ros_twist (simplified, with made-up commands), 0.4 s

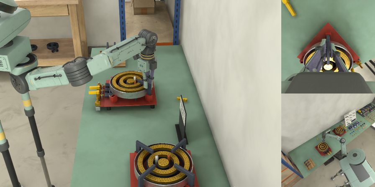R 775 154 124, -1 -1 -100, -51 -86 1, 10. Base. Camera 1027 -1223 1005, -17 81 -56, 98 19 -1

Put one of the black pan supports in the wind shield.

twist: {linear: {x: 0.000, y: 0.000, z: -0.011}, angular: {x: 0.00, y: 0.00, z: 0.00}}
gripper: {position: 0.000}
cmd_vel: {linear: {x: 0.000, y: 0.000}, angular: {z: 0.000}}
